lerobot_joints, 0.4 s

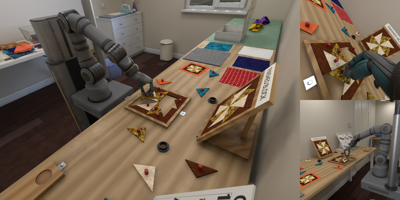R joints -7 -15 -13 128 24 36 -45, 415 17 58, 0 -1 -100, 92 39 0, 6, tips 14 30 105, 17 49 105, 3 49 105. Torso joints 357. Base. Camera 782 -443 462, -48 64 -60, 82 57 -5
{"j1.pos": -7.4, "j2.pos": -15.0, "j3.pos": -13.2, "j4.pos": 128.4, "j5.pos": 23.7, "j6.pos": 35.5, "j7.pos": -45.3, "grip.pos": 7, "thumb_x.pos": 13.7, "thumb_y.pos": 30.2, "thumb_z.pos": 104.7, "index_x.pos": 17.4, "index_y.pos": 48.6, "index_z.pos": 105.3, "middle_x.pos": 3.4, "middle_y.pos": 48.5, "middle_z.pos": 104.8, "t1.pos": 357.3, "forward.pos": 0.0, "left.pos": 0.0, "turn_left.pos": 0.0}

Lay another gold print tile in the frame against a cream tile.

{"j1.pos": -8.3, "j2.pos": -17.0, "j3.pos": -12.4, "j4.pos": 134.8, "j5.pos": 24.4, "j6.pos": 25.8, "j7.pos": -47.8, "grip.pos": 0, "thumb_x.pos": 14.6, "thumb_y.pos": 34.3, "thumb_z.pos": 103.6, "index_x.pos": 17.8, "index_y.pos": 45.4, "index_z.pos": 104.6, "middle_x.pos": 3.4, "middle_y.pos": 46.9, "middle_z.pos": 104.1, "t1.pos": 357.3, "forward.pos": 0.0, "left.pos": 0.0, "turn_left.pos": 0.0}
